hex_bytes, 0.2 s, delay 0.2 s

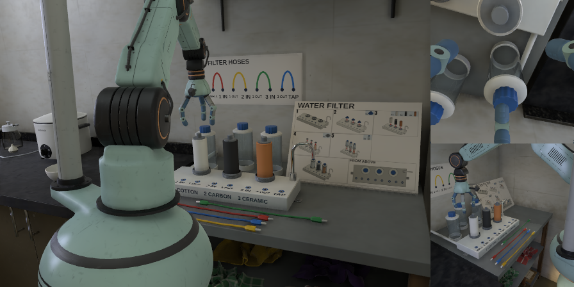R -71 266 1295, 1 100 0, -76 1 65, 94, tips 0 -55 147, 48 27 147, -48 27 147. Base. Camera 495, -2 27 96, 100 6 0

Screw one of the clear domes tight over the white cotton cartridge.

6C78BC87F7F780B7EB561800800800800800800800800800800800800
